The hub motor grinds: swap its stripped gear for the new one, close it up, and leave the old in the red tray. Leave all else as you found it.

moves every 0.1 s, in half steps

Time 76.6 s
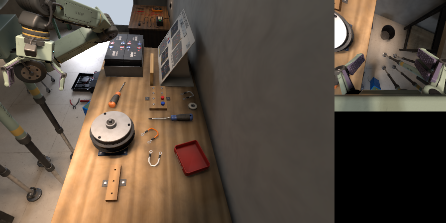C547 R403598363480589459408468475120e435591462

R500500500500500500470
R518502499499494496500
R548506497496482491500
R573510499493470485500
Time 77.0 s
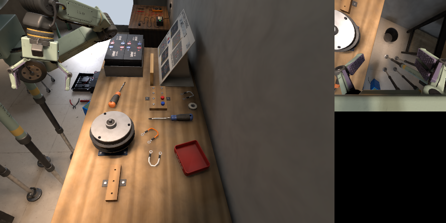C547 R410599362488589457410472468119e434591464

R585512499492460479500
R589512498495454474500
R587510497497452472500
R587510499497452472500e466460516
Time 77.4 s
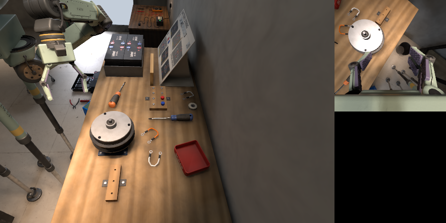C547 R428601362519587455421486440090e426586471

R585510499499454472500e480466502
R583510499502456475500e501480486
R573508499502464479500e512490478
R557506498501474486500e522506476
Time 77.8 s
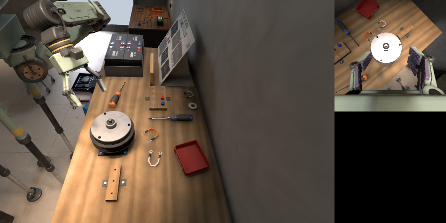C547 R445603362544583465441497420090e426581469

R540504499502482489500e519506480
R524502500501490494500e510502488
hold
hold
hold
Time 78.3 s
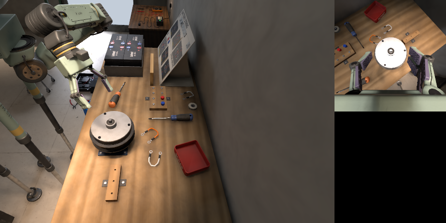C547 R449604361549581468446500416090e428582466

hold
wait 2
R499506504503526504460
R497512509507556507460
R500516512510582510460
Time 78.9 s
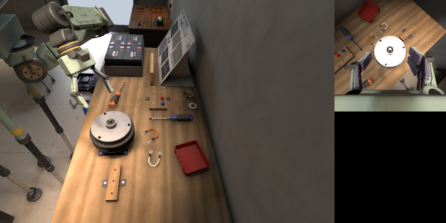C547 R449605362540583461430501429090e430589469

R498516513514598510500e534598496
R498516513516608507500e540586473
R498516513519608503460e537550457
R498514511520610498460e518490466
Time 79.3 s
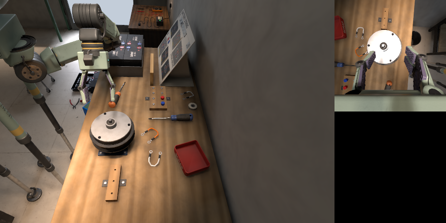C547 R449608365502589455400500497070e437607465

R499512508520608496460e500436478
R500510510517608493460e495416472
R502512510514608489468e499426462
R502512510514606485500e506446454
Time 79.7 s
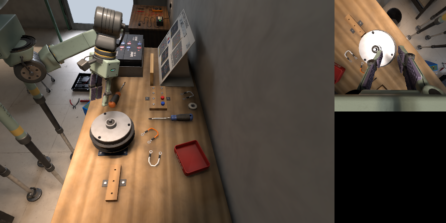C547 R449611367477594476428500569034e437593459

R501512508511608484500e506454452
R501512504507608482500e507468458
R501514504503610481500e504476467
R500514502499608482500e499480482
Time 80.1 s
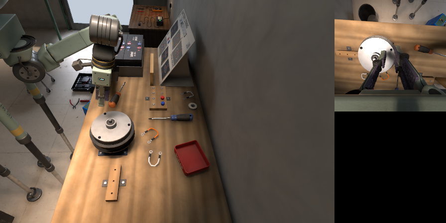C547 R449613368480598500499500600020e438585450

R500516502497608482500e499490492
R498516500493608483500e495492505
R498518498489604486500e498508513
R498516498490588490500e506528513
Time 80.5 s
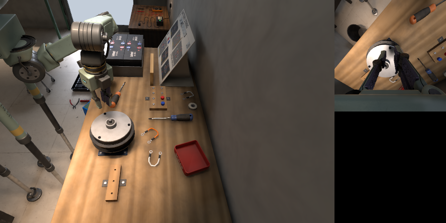C547 R449617369495600505571500570020e438584450

R499516496491570494500e510536510
R499514496493548495500e508530509
R498512498495526497500
R498508500498512498500
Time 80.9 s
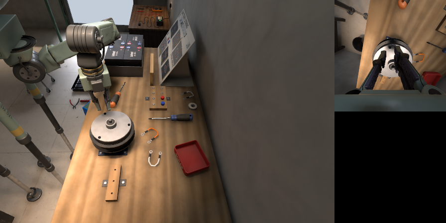C547 R449620368500600500592499539020e439591452

hold
hold
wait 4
R500502500
R500506500e495490505
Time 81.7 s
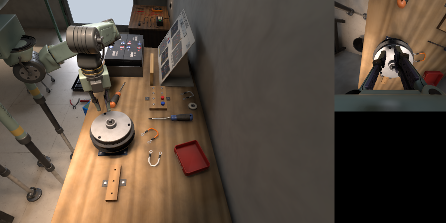C547 R448621368501600500593500537020e440591452

R500510500e491484508
R498512500e491482506
R498512500e493490505
R500512500e497496505
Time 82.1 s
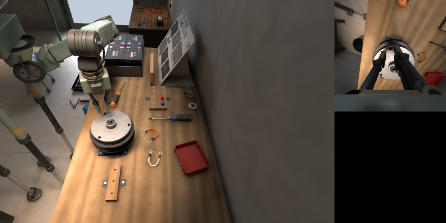C547 R448623368500600500593499537020e438588454

R500510498
R500510500
R500512500
R500512500
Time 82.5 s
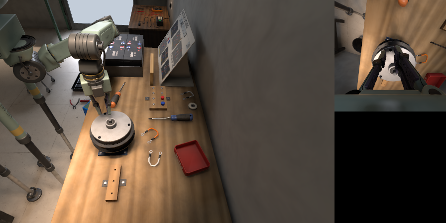C547 R448625368501600500593500537020e438589454

R500512500
R500510500
R500510500
R500512500
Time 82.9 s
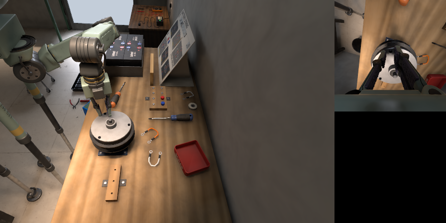C547 R448628368500600500593500537020e438590455

R500512500
R500512500
R500500500
hold
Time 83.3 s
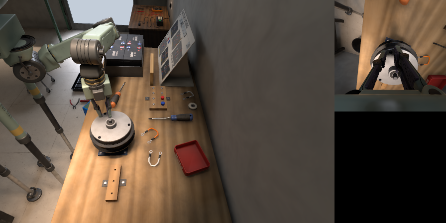C547 R448629368500600500593500537020e438591455

hold
hold
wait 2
R502500500500500502480
R504500497500492502500
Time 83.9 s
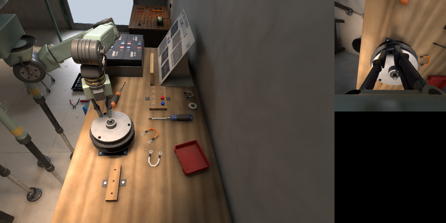C547 R448629368500600500593500538019e438591455

R506500499500450500500
R504500501500406500500
R503500506500386500500
R503500506500382500500
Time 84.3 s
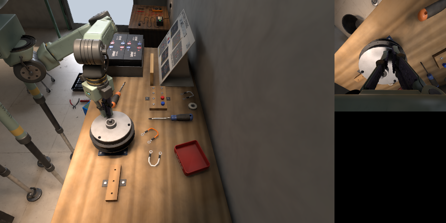C547 R449629368500600500549500587008e436585456

R503500506502378500500e485474507
R501500506500378500500e495496505
R499500506500380500500e495496505
R499500506500378500500e497500505
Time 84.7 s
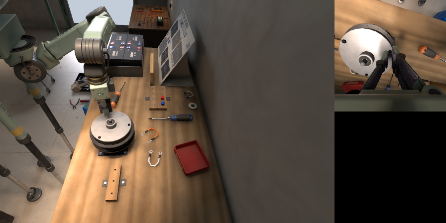C547 R449629370500600500461500592008e433582457

R497500505502380500500e495494505
R497500505502380500500e496496503
R494500503500380500500e497498505
R494500501500382500500e497496505
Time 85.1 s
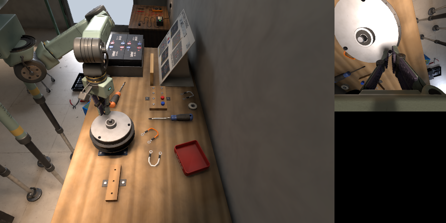C547 R448629371500600500404500528008e432581458

R494500501500380500500e500502502
R494500499500378500500e498498500
R495500497500380500500e498496498
R495500497500380500500e504504497
